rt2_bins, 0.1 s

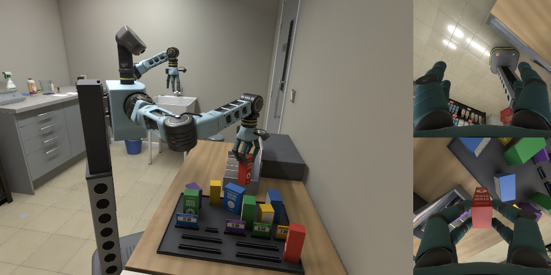R 430 -442 1055, 1 -1 -100, -96 -28 0, 27, tips 19 -22 130, 19 21 131, -19 21 131, -19 -22 131. L 381 359 1221, 0 0 -100, 0 -100 0, 112, tips 19 66 131, 19 -66 131, -19 -66 131, -19 66 131. Base. Camera -73 -1109 1431, 41 85 -34, 90 -42 4

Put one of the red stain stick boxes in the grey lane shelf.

0 126 144 128 128 128 93 228 128 128 128 128 128 128 128 128 128 128 128 128 128 128 128 128 128 128 0 128 128 128 128 128 128 128 128 128 128 128 128 128 128 128
